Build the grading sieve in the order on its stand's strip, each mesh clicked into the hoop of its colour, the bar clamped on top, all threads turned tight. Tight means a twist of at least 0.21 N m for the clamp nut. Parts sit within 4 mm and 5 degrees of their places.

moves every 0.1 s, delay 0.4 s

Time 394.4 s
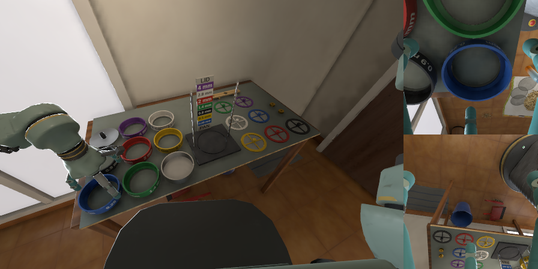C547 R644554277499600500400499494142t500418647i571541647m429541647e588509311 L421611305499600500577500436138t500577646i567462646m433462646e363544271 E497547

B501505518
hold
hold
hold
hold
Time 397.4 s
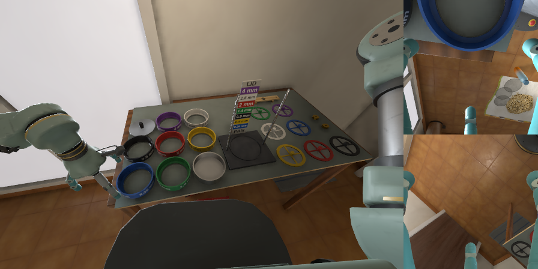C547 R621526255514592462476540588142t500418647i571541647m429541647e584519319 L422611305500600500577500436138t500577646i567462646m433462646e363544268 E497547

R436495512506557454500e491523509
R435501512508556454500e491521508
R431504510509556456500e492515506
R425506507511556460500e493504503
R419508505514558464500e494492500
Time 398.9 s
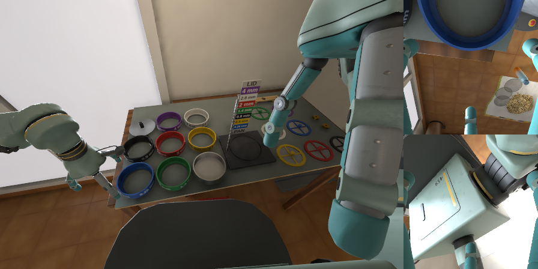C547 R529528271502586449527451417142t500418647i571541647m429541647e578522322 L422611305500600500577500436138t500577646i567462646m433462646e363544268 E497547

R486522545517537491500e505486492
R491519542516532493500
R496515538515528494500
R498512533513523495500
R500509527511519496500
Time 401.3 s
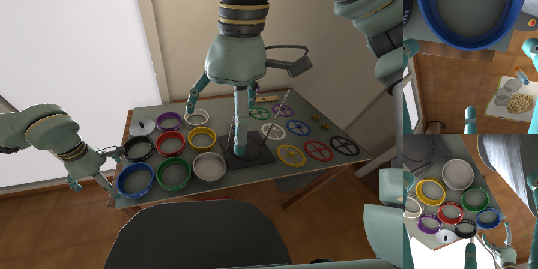C547 R513549310500600500423500436142t500419647i570541647m430541647e580510316 L422611305500600500577500436138t500577646i567462646m433462646e363544268 E497547

R496561514t500502500i496498501m504498501 L538505512500501500500
R496563514t500512501i484491501m516491501 L534508510
R495563514t500497499i504503498m496503498 L523510506
R495563514 L514511503
R495562514
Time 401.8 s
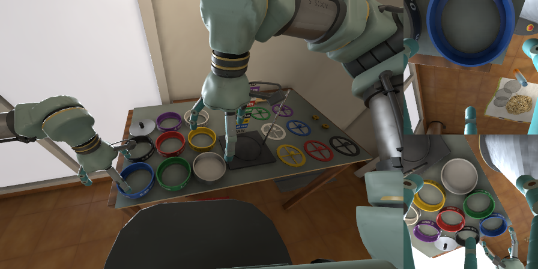C547 R512564314500600500423500436127t500427649i561535650m439535650e579522321 L430608308500600500577500436138t500577646i567462646m433462646e369542279 E497547

R495560514 L503503499
R496554512
R497547509 L501499499
R499535506i501500500m499500500
R500525503
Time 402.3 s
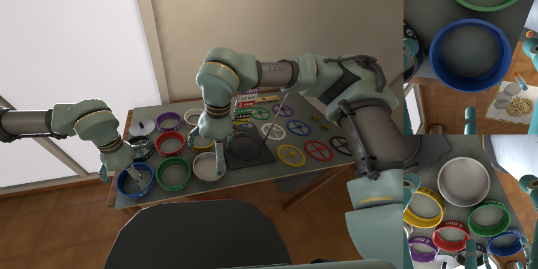C547 R509591320500600500423500436132t500425648i563537648m437537648e578540326 L441613311500600500576500435138t500577646i567462646m433462646e376544289 E497547

R500513501
R501506499
hold
hold
hold
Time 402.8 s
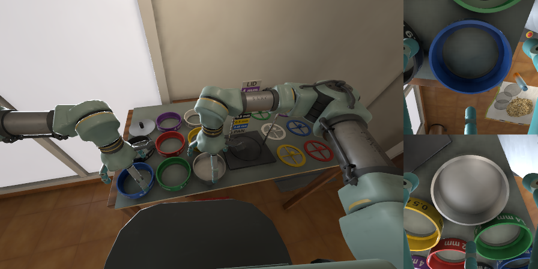C547 R507613325500600500423500436138t500423647i567539647m433539647e577553327 L441613312500600500576500435138t500577646i567462646m433462646e376544289 E497547

R501503499
R501509499
R501515499
R500518500
R500516500
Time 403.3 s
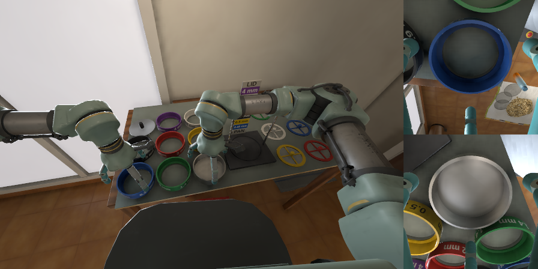C547 R508614325500600500423500436139t500423647i567539647m433539647e577554327 L441613312500600500576500435138t500577646i567462646m433462646e376544289 E497547

R500513499
R501508499
hold
R501500499
hold
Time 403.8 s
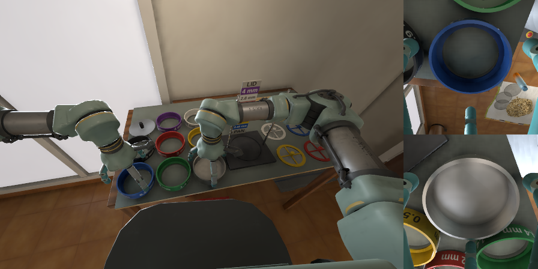C547 R507621325500600500423500436139t500423647i567539647m433539647e577558326 L441613312500600500576500435138t500577646i567462646m433462646e376544289 E497547

hold
Rt500508500i493496500m507496500
Rt500512500i490494500m510494500
Ri490494500m510494500
Rt500507499i495497500m501499500
Rt500502502i490494502m510494502
Rt500512503i478487502m523487502
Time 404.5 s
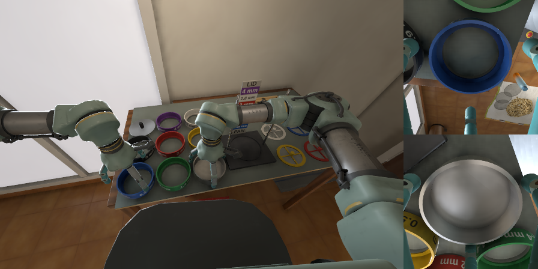C547 R507623325500600500423500436134t500425647i565538647m435538647e577560326 L441613312500600500576500435138t500577646i567462646m433462646e376544289 E497547

Rt500521503i468481500m534481500
Rt500522501m532483499
Ri469484499
R501498499t500522501m531483499
R501491499
R501481499i469483499
R500466499
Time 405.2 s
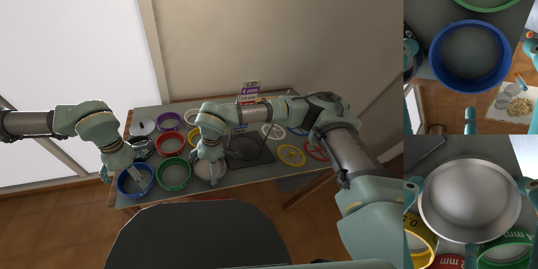C547 R507623325500600500423500436119t500432648i558533647m442533647e577559326 L441613312500600500576500435138t500577646i567462646m433462646e376544289 E497547

R501453499
R501441499
R501433499
R500429499
R500428498
R500428498
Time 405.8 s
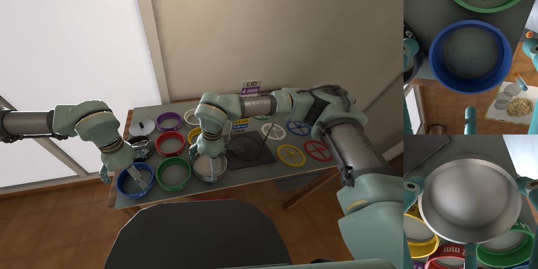C547 R507614325500600500423500436119t500432648i558533647m442533647e577554327 L441613312500600500576500435138t500577646i567462646m433462646e376544289 E497547

R501428498
R502429500
R505431501
R511436505
R519442509
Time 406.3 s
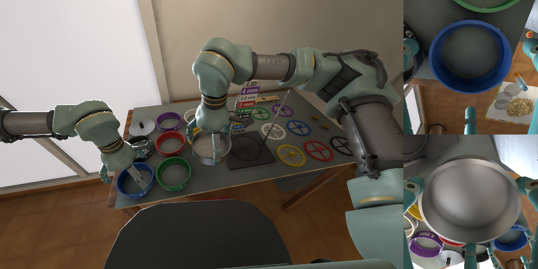C547 R507585325500600500423500436119t500432648i558533647m442533647e577534325 L441613312500600500576500435138t500577646i567462646m433462646e376544289 E497547

R529449516
R538454522m531482499
R546459527
R550463530
R552470531
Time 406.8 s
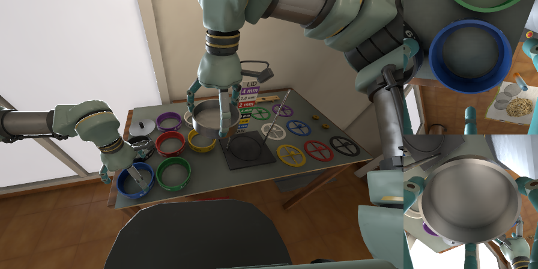C547 R509560327500600500423500436119t500432648i558533647m442533647e578514318 L441613312500600500576500435138t500577646i567462646m433462646e376544289 E497547

R552477530
R547487527
R540497523
R532511518
R526523515
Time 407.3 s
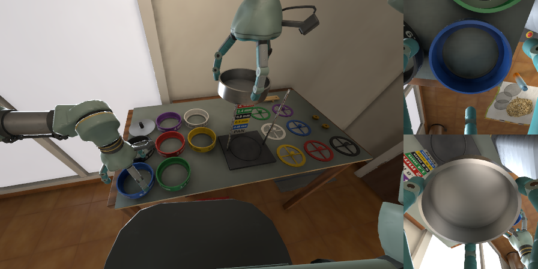C547 R528541339500600499423500436119t500432648i558533647m442533647e588503308 L441613312500600500576500435138t500577646i567462646m433462646e376544289 E497547

R520539511
R514551508
R508561504
R504565501
R501568499
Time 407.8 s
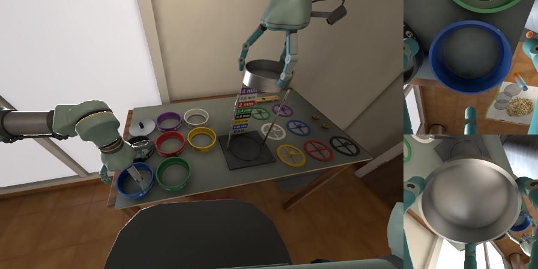C547 R544542349500600500423500436119t500432648i558533647m442533647e595504305 L441613312500600500576500435138t500577646i567462646m433462646e376544289 E497547

R500568498
R500568498
R500568498
R500567498i469482499m530481499
R500566498
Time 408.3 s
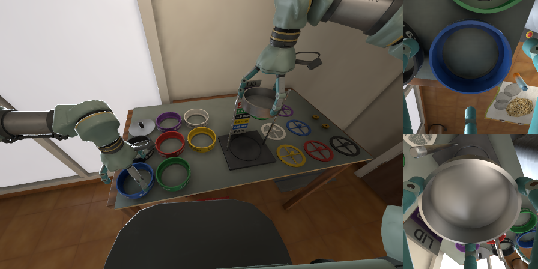C547 R548567351500600500423500436119t500432648i558533647m442533647e603520309 L441613312500600500576500435138t500577646i567462646m433462646e376544289 E497547

R500559498
R500551498
R500538499
R500527499
R500514499
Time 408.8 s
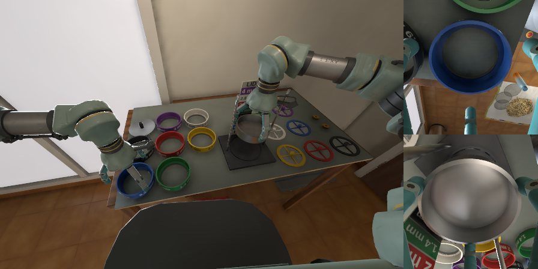C547 R548594351500600500423500436119t500431648i558533647m441533647e606539312 L441613312500600500576500435138t500577646i567462646m433462646e376544289 E497547

hold
hold
hold
hold
R500498499
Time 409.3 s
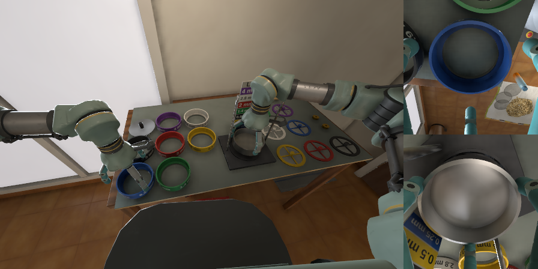C547 R548614351500600500423500436119t500431648i558533647m441532647e607549313 L441613312500600500576500435138t500577646i567462646m433462646e376544289 E497547

R499498499
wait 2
R498502499 L500504499
R498507498i470481499 L500510499
R498509498 L500516499
R499509498 L500519499
R500508498 L500517499
R500506498 L500514499
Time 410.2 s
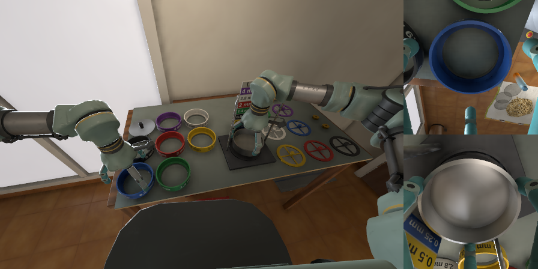C547 R548614351500600500423500436119t500431648i558533647m441532647e607549313 L441613312500600500576500435138t500577646i567462646m433462646e376544289 E497547

R500504499
R500501499
L500500499
hold
hold
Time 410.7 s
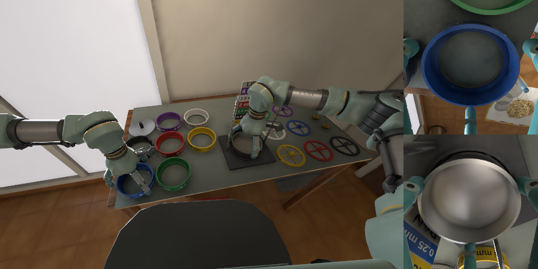C547 R547619351500600500423500436119t500431648i558532647m441532647e606552313 L441620312500600500576500435138t500577646i567462646m433462646e376548289 E497547

Rt500511501i485491501m515491501 Lt500490500i492504500m508504500
Rt500499500i500500501m500500501 Lt500486500i489506500m511506500
Rt500499500i501501500m499501500 Li490506500m510506500
Rt500498500i502501500m498501500 Lt500499500i500501500m500501500
Rt500497500i503501500m497501500 Lt500496502i488507502m512507502
Rt500494500i506504500m494504500 Lt500485503i476514502m524514502
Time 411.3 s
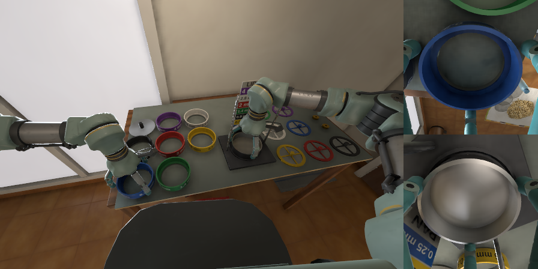C547 R547620351500600500423500436120t500430647i558532647m441533647e606552314 L441622312500600500576500435127t500571647i562464647m438464647e376549290 E497547

R500493499 Lt500477502i468519500m533519500
R500486499 Lm532518500
R500482499i501501500 Li469517499
R500483499
R501488498t500501499 Lm531517499
Rm500501499
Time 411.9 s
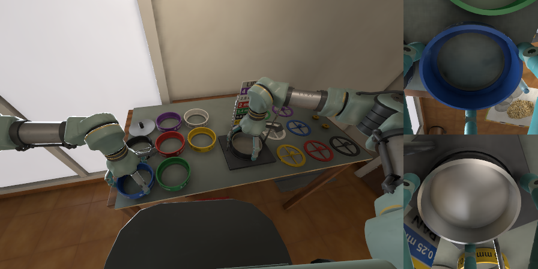C547 R547619351500600500423500436136t500423647i565537647m434537647e606552313 L441622312500600500576500435119t500568647i558467647m442467647e376549289 E497547

R500497499i500501500
hold
hold
hold
R500490499t500505500i497498499m504498500 L501491499
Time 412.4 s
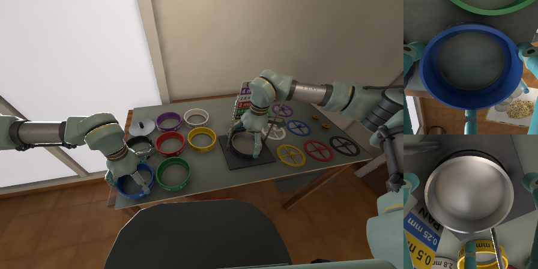C547 R547614351500600500423500436138t500423647i567538647m433538647e607549313 L441622312500600499576500435119t500568647i559467647m442467647e376549290 E497547

R501480499t500512500i490494499m511494500 L501482499
R501465499t500511500i490494500m511494500 L502470499
R501453498t500508500i490494500m511494500 L503462497500502500500i468516499m530518499
R500441498t500505500i489494500m511494500 L505461495500504500500
R500433499t500504500i490494500m511493500 L509465494500506500500
R499429499t500505500i490494500m511494500 L514472492500509500500
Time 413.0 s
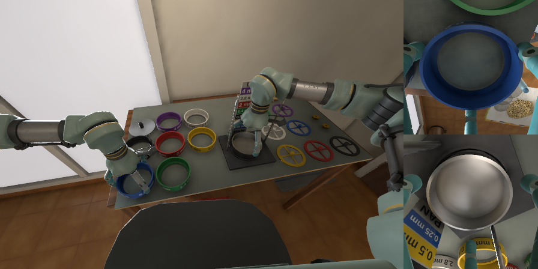C547 R547611351500600500423500436127t500429646i562536647m438536647e606548313 L441620312500600499576500435119t500568647i559467647m442467647e376548289 E497547

R500428499t500507500i489494500m511494500 L518479490500512500500
R500429499t500509500i490494500m510494500 L524487486500517500500
R500431498t500509500i490494500m510494500 L529492483500520500500
R500439496t500509500i490494500m510494500 L533496481500522500500
R501450493t500511500i490494500m510494500 L534497481500523500500
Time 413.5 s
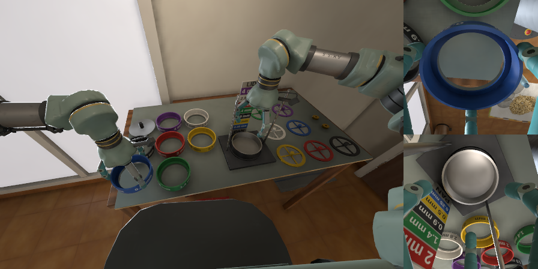C547 R547588351500600500423500436095t500440646i546527647m455526646e606534312 L444606310500600500572500431119t500568647i558467647m442467647e377539290 E497547

R501466488t500512500i490494500m510494500 L533498481500522500500
R502480483t500512500i489494500m510494500 L531498482500521500500
R503497475500501500500t500512500i494497500m504497500 L526501485500517500500
R504511467t500512500i495497500m504497500 L520503488500514500500
R505525458t500509500i499499500m501500500 L514507491500509499500
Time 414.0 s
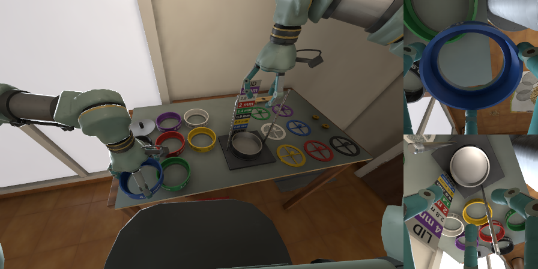C547 R547561351500600500423500436062t500454647i531518647m470517646e602517308 L456602304500600500550500413119t500568647i558467647m442467647e387536299 E497547

R505535453t500504498i491495497m509495497 L508509494500506499500
R505543453t500503500i498499500m501499500 L504507497
R504549458t500505499i494497498m506497498
R503555469t500513496i487492493m513493493
R501560479t500500501i501500500m500501500
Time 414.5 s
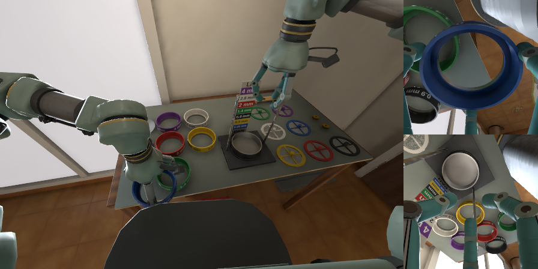C547 R549560340500600500423500437035t500473647i521512647m479512647e607517304 L466603298499600500527500404119t500568647i558467647m442467647e398535307 E497547

R500565489t500497502i506504503m493504503 L499499499
R500566494
R500562497i505503502
R500553498
R499541499
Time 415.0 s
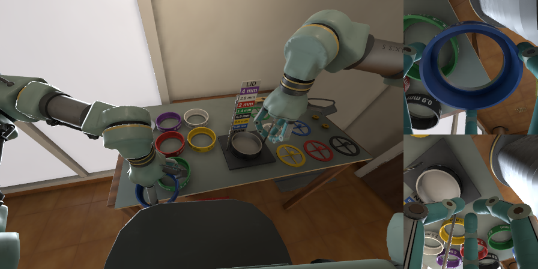C547 R550582325500600500423500437012t500483644i511506642m490506642e616532303 L467606298500600500525500403119t500568647i558467647m442467647e399537308 E497547

R499528499
R499516499
hold
hold
Lt500478501i469517499
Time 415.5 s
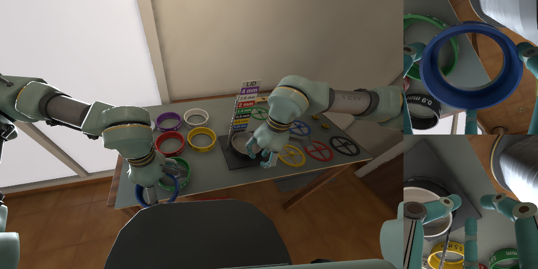C547 R551607323500600500423500437030t500477647i520511647m480512647e618547304 L467606298500600500525500403119t500568647i558467647m442467647e398537308 E497547

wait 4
L499499499
hold
hold
B501497500
B503490500
B506479500
B510467500
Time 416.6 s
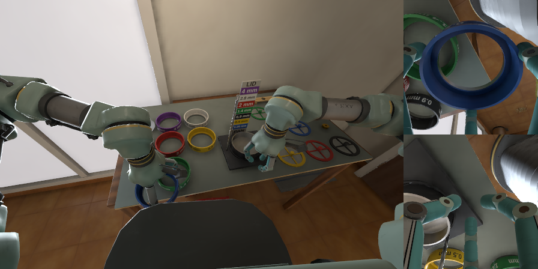C547 R550611323500600500423500437030t500477647i520511647m480512647e618549304 L467606298500600500525500403119t500568647i558467647m442467647e398537308 E497547

B513457500
B516449500
B518443500
B519439500
B519438500
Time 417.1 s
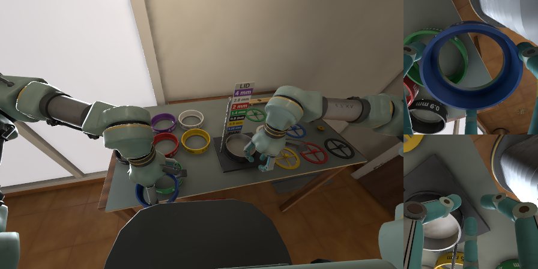C546 R552611324501600500423501437030t500477647i520511647m480512647e618549304 L468606299501600500525500403119t500568647i558467647m442467647e398537308 E497547

B519438500
B518440500
B517444500
B515451500
L497499498500500500500 B513459500
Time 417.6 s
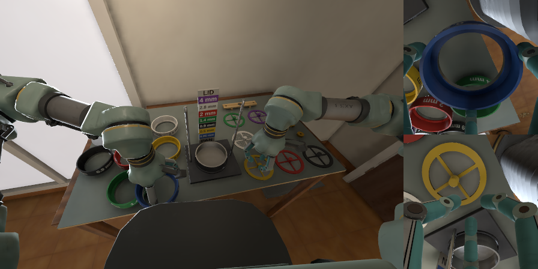C547 R550611324500600500423500437030t500477647i520511647m480512647e618549304 L467606298500600500525500403119t500568647i558467647m442467647e398537308 E497547

B510468500
B506479500
B503490500
hold
hold
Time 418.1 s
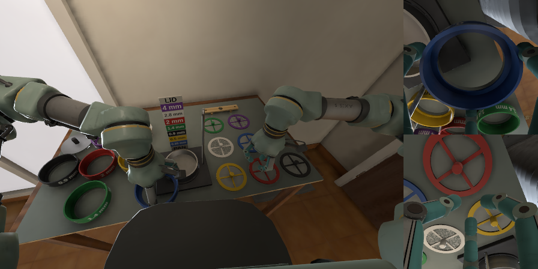C547 R550611323500600500423500437030t500477647i520511647m480512647e614549303 L466606298500600500525500403119t500568647i558467647m442467647e395537307 E497547

hold
hold
hold
hold
hold
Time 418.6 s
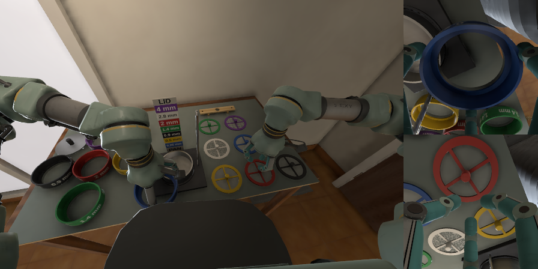C547 R550611323500600500423500437030t500477647i520511647m480512647e618549305 L466606298500600500525500403119t500568647i558467647m442467647e398537308 E497547

Li469518499m531519499
hold
hold
hold
R500494502 L500491499
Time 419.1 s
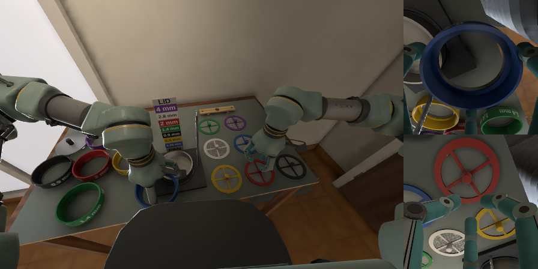C547 R550611323500600500423500437030t500477647i520511647m480512647e617549304 L467606298500600500525500403119t500568647i558467647m442467647e398537308 E497547

R500490507 L500481500
R500489517 L500467501
R500492527 L501456502
R500497540 L501445503
R500501550 L502437504
R501504556 L502432505
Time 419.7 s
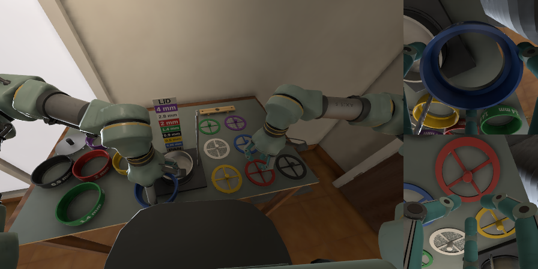C547 R550610324500600500423500437030t500477647i520511647m480512647e617549304 L467604298500600500525500403119t500569647i558468647m442468647e398535307 E497547

R501505557 L502431506
R501507550 L503431507
R500508541 L504432508
R500511527 L506437513
R500511516 L508444519
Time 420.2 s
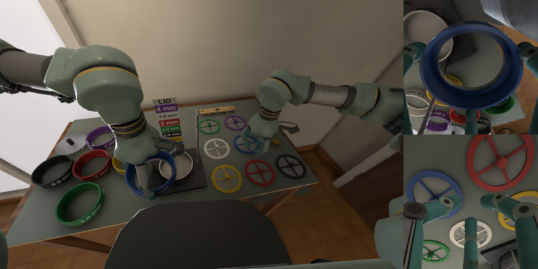C547 R551609342500600499423500437030t500477647i520511647m480512647e612547309 L467581300500600500525500403119t500569647i558468647m442468647e398520302 E497547

R500508507 L510456526
L511467531
L512481534
L512492535
L511505531
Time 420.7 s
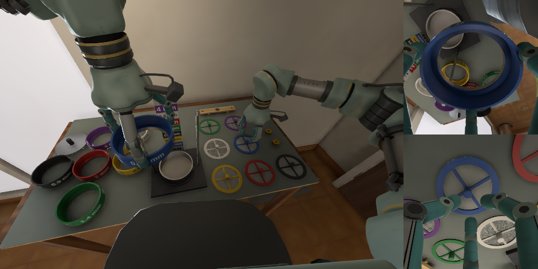C547 R551613358500600499423500437030t500477647i520511647m480512647e605549314 L469554305500600500525500403119t500569647i558468647m442468647e401504295 E497547

L509517525
L506531516
L503544510
L501555504
L499562501
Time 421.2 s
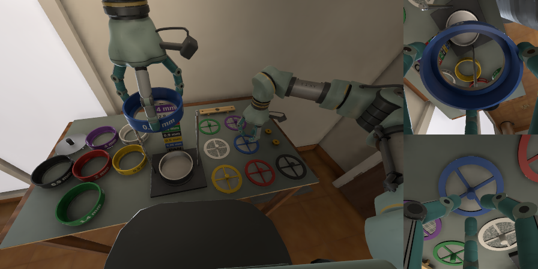C547 R551615359500600500423500437030t500477647i520511647m480512647e605550314 L474547319500600499525499403119t500569647i558468647m442468647e409500297 E497547

L499565499
L499567498
L500566498
L500565498
L500558498
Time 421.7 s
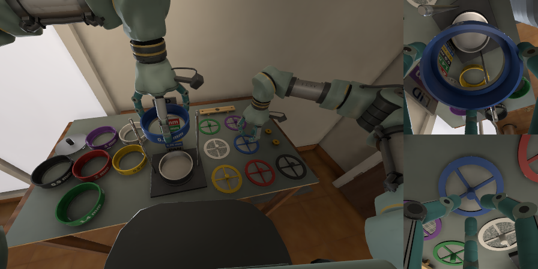C547 R551615359500600500423500437030t500477647i520511647m480512647e605550314 L476563325500600500525500403119t500569647i558468647m442468647e409511304 E497547

L499550498
L499537499
L499526499
L500514499
hold
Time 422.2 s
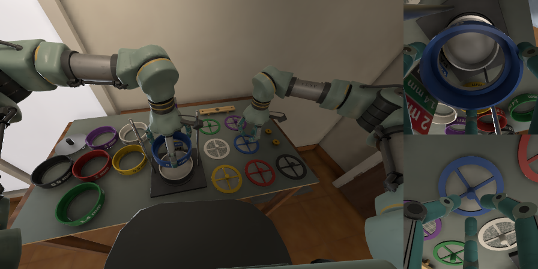C547 R551615359500600500423500437030t500477647i520511647m480512647e605550314 L476591324500600500525500403119t500569647i558468647m442468647e408528311 E497547

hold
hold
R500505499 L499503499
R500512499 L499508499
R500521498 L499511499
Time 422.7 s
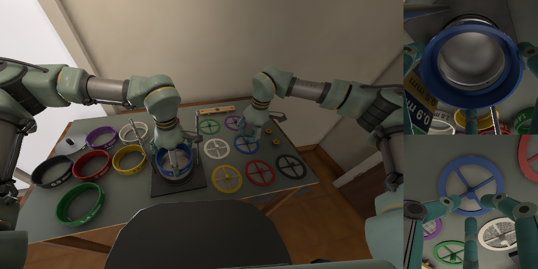C547 R551615359500600500423500437030t500477647i520511647m480512647e605550314 L476605324500600500525500403119t500569647i558468647m442468647e408535313 E497547

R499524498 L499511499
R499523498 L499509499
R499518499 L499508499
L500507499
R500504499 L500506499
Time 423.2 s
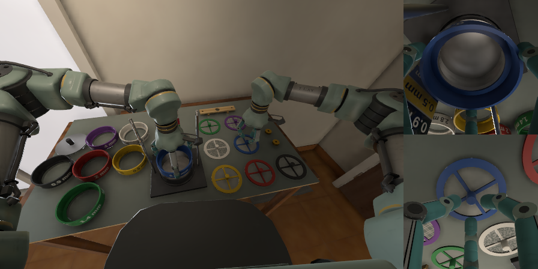C547 R551619359500600500423500437030t500477647i520511647m480512647e605552314 L476608324500600500525500403119t500569647i558468647m442468647e408537313 E497547

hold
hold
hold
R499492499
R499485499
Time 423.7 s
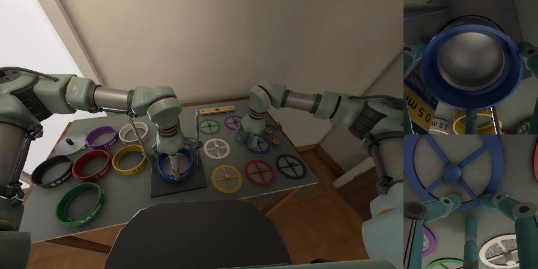C547 R551626359500600500423500437030t500477647i520511647m480512647e605556314 L476612325500600500525500403119t500569647i558468647m442468647e408540313 E497547

R499476499 Lt500479501m531519499
R499472499
R499474498
R499479499
R500487498
hold
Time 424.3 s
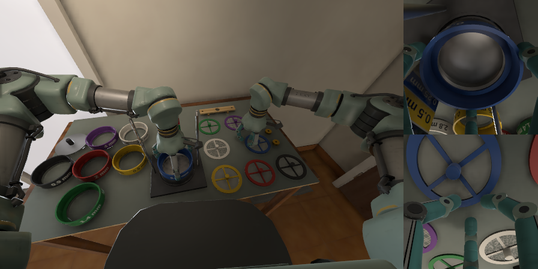C547 R551622359500600500423500437030t500477647i520511647m480512647e605554314 L476612325500600500525500403119t500569647i558468647m441468647e408540313 E497547

hold
hold
R505500499
R511501500
R518504500
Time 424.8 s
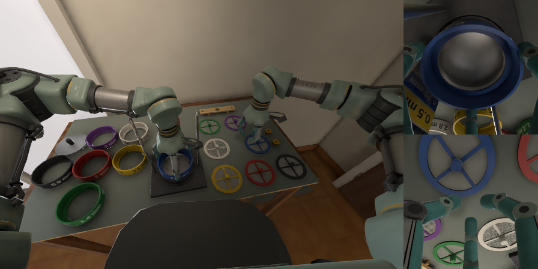C547 R551615359500600500423500437030t500477647i520511647m480512647e605550314 L476612325500600500525500403119t500569647i558468647m441468647e408540313 E497547

R523505500
R524506500
R523506500
R517508499
R513510499
